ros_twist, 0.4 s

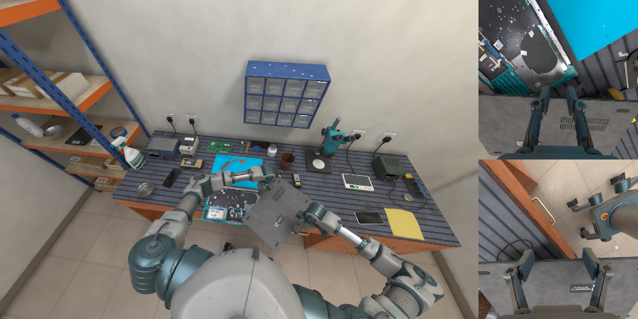R 370 -214 844, 2 3 -100, -91 42 -1, 82. L 491 15 855, -1 0 -100, 91 -41 -1, 29. Base. Camera 63 18 1734, 56 18 -81, 31 -95 0

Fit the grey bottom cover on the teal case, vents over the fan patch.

right_twist: {linear: {x: -0.076, y: 0.200, z: -0.005}, angular: {x: 0.00, y: -0.01, z: -0.60}}
right_gripper: {position: 0.082}
left_twist: {linear: {x: 0.037, y: 0.117, z: -0.003}, angular: {x: -0.02, y: 0.01, z: -0.59}}
left_gripper: {position: 0.029}
cmd_vel: {linear: {x: 0.000, y: 0.000}, angular: {z: 0.000}}
